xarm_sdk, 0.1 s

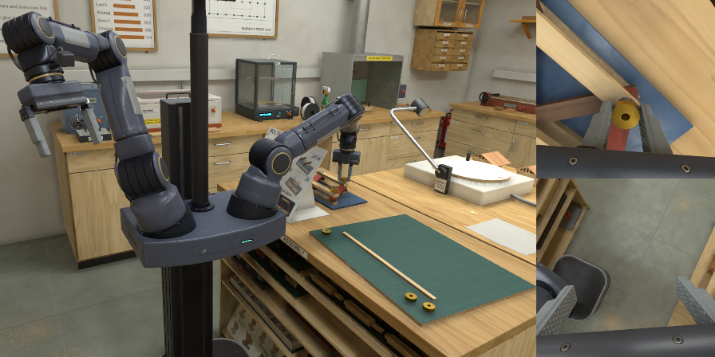R 254 -389 441, 35 20 -91, 50 -86 0, 110. L -155 717 79, 0 1 -100, 77 63 0, 29. Base. Camera 1159 -488 675, -80 50 -33, 51 86 4
right.set_servo_cartesian([254.4, -389.0, 440.6, 179.8, -24.0, 30.3])
right.set_gripper_position(850)
left.set_servo_cartesian([-154.6, 717.5, 78.8, 179.8, -0.5, 129.2])
left.set_gripper_position(224)
base.move(0.0, 0.0, 0.0)

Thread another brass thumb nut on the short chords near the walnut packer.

right.set_servo_cartesian([254.6, -389.0, 440.5, 179.9, -24.0, 30.3])
left.set_servo_cartesian([-154.3, 717.3, 78.1, 179.8, -0.4, 101.7])
left.set_gripper_position(132)
base.move(0.1, 0.0, 0.0)
